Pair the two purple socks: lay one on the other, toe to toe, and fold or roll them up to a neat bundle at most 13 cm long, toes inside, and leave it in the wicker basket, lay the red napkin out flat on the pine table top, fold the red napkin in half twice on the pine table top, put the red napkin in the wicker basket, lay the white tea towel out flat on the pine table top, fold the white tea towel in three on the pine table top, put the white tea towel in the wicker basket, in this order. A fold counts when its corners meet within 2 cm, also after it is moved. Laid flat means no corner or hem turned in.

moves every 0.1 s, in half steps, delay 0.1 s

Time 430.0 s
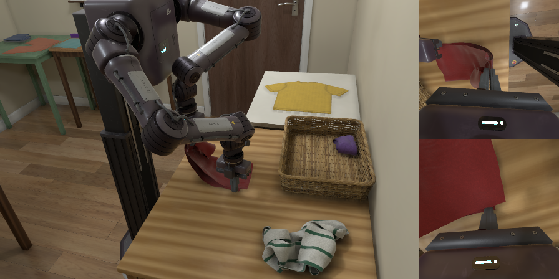C533 R509704481500600500587500451000e466606428 L473672511500600499412500548003e529577550

L488494505505500506500e499482492
L483492506505500508500e499484494
L481490506505500510500e502484498
L481492506505500510500
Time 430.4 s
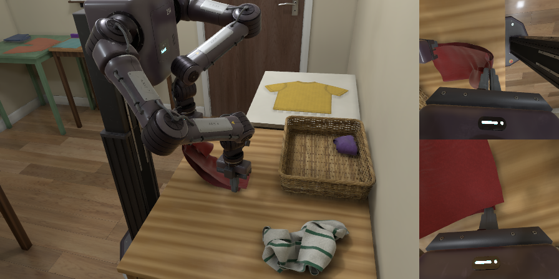C533 R509704481500600500587500451000e466606428 L470670512496600503412495548003e528574549

L483494506503500510500
L488494503503500508500
L492496505
hold
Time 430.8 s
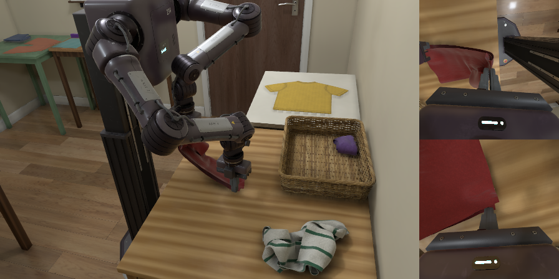C533 R509704481500600500587500451000e466606428 L467669512490599505413488548003e529574549

hold
hold
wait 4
L508516497498500496500
L515536492495500492500
